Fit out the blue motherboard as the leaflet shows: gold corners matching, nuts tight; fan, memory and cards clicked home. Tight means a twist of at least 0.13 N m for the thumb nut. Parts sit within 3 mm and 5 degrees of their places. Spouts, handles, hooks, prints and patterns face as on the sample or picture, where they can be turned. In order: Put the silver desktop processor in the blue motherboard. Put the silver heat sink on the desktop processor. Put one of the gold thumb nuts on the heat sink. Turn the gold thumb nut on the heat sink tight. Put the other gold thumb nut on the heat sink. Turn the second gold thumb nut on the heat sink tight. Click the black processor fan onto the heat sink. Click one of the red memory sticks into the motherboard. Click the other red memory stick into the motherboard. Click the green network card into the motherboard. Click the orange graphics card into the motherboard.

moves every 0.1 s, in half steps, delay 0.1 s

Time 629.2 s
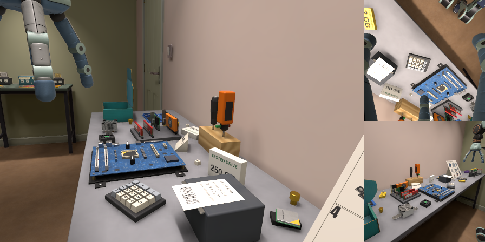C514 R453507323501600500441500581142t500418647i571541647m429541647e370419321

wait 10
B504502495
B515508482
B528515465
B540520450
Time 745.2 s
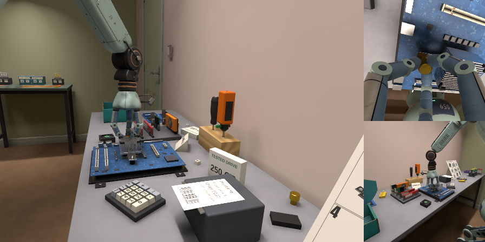C514 R458559425501599487507487401014t500486645i515504645m489511645e421436383

hold
hold
R500500500500500500500t501528481i460489469m529470467
hold
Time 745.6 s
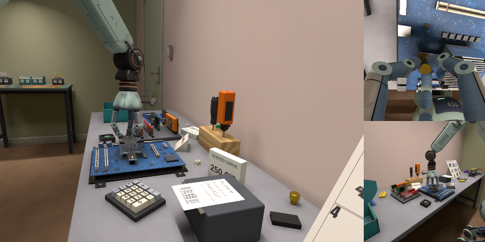C514 R458559425500599487498487401014t500486645i515504645m489511645e421436383

hold
Rt501528481i460490469m529469466
Rt501524485i464491475m530474470
R502498499501498497500t500511495i484495492m513489491
R504496500503494496500t500499500i501500500m499500500
R504494500501488497500t500497500i502501500m498501500
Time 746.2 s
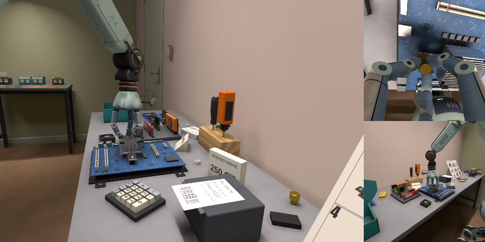C514 R458559425500599488500488401014t500486645i515505645m489511646e421436383

R503492501500480500500t500496500i504502500m497502500
R500488500500476500500
R500482500500478500500
R500478500500484500500i501501500m499500499
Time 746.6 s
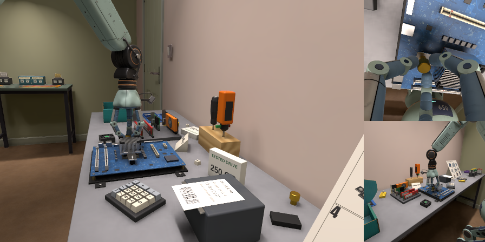C514 R458558425503599489513489401023t500481646i518506646m485514646e420435382

R500478500500490500500t500498500i501503500m497499500
R500486500t500497501i500503501m496499501
R500494500i500503501m497499501
Rt500498501i500502501
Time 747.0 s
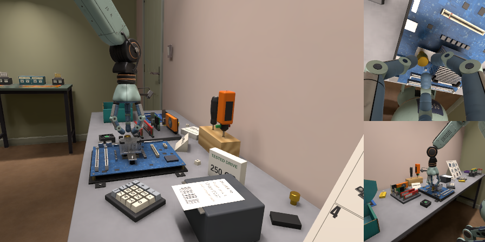C514 R458553425504599489521489403026t500479646i520509646m483513646e418433380

Rm499499500
Ri500501500m499499500
hold
R500502500m499500500
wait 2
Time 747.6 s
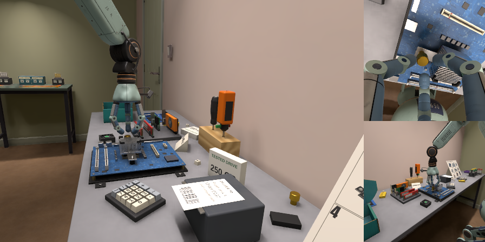C514 R458553425504599489521489403029t500478647i520511647m480511647e418433380

hold
R513492491500496500500t500497500i502501500m498501500
R531484481502492499500
R555480466502486499500i502501500
R574482455502482499500
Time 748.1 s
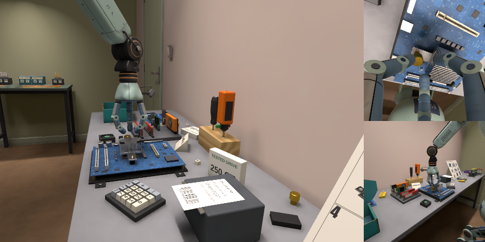C514 R461552423505599490524489403032t500475647i521512647m479512647e418432378

R584484448502478499500
R584484443504474498500
R583484442503474496500
R584484439503472496500
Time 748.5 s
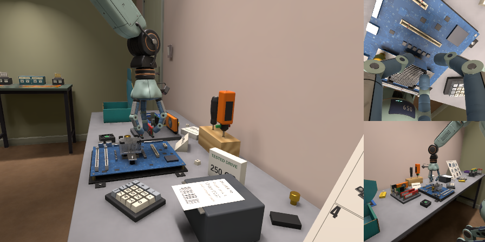C514 R478548412507600493539491408034t500475647i522512647m478513647e422432373

R583484437503472496500
R581484438501472497500
R582488440500470496500
R585492441502470495500
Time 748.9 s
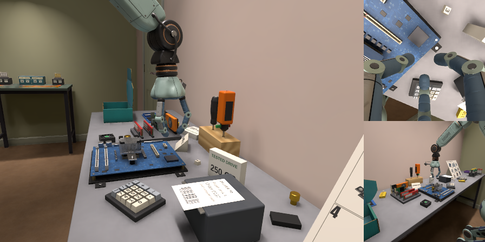C514 R497544399510599496557492418034t500475647i522512647m478513647e427434367

R587498442502470495500
R587502446500468496500
R590506447499468494500
R591508449501470493500
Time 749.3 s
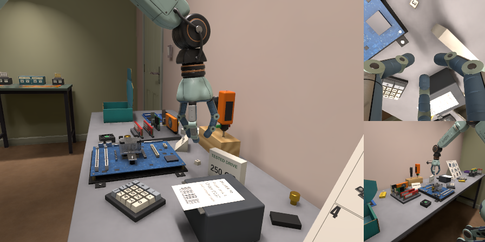C514 R515543386513599500574490433034t500475647i522512647m478513647e435438364

R593510448501470493500
R592512451499470494500
R590512452499472494500
R592514451499474494500
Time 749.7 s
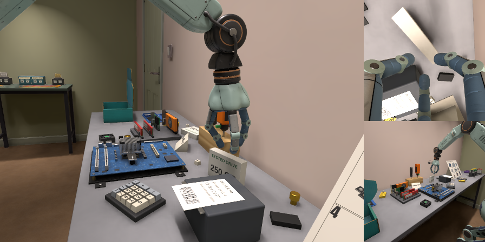C514 R535545375517599504586487451034t500475647i522512647m478513647e447448360

R592520451499474494500
R589526454499474494500
R580536459499478494500
R567544465499480494500
